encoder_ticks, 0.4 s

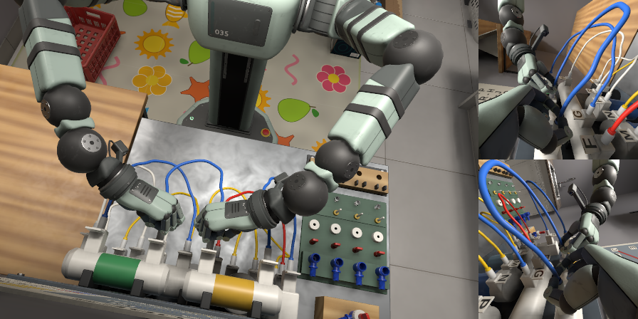R joints 125 27 48 78 1 -32 -98, 640 -47 327, 47 23 -85, 0 97 26, 0, tips 15 29 89, 17 43 90, 6 38 53, -8 36 47. L joints 126 23 43 77 -4 -31 -94, 640 33 327, 47 -23 -85, 1 97 -25, 0, tips 16 -30 89, 16 -44 91, 5 -38 53, -8 -36 47. Torso joints 726. Base. Camera 755 46 956, -41 2 -91, -17 98 10
3468,2352,2592,2933,2060,1688,927,0,15,29,89,17,43,90,6,38,53,-8,36,47,3486,2315,2541,2928,2000,1697,979,0,16,-30,89,16,-44,91,5,-38,53,-8,-36,47,726,0,0,2048

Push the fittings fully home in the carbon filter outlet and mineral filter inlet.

3487,2366,2587,2974,2064,1710,930,1,16,45,83,19,30,83,6,38,53,-8,36,47,3507,2330,2535,2971,2004,1722,980,0,16,-44,83,19,-31,83,5,-37,53,-8,-35,48,726,0,0,2048
